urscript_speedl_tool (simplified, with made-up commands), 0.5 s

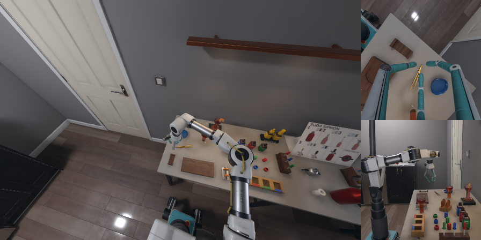R -57 867 439, -14 99 9, 8 -8 99, 32, tips 0 -21 200, 20 12 200, -21 12 200. Base. Camera 983, 0 78 62, 100 0 0

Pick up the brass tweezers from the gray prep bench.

speedl(in_tool([-0.046, 0.038, 0.075, 0.13, -0.15, -0.21]), a=5)
rq_move(225)
set_thumb([0.000, 0.005, 0.000])
set_index([-0.002, -0.002, 0.000])
set_middle([0.002, -0.002, 0.000])
set_base([0.000, 0.000, 0.000])
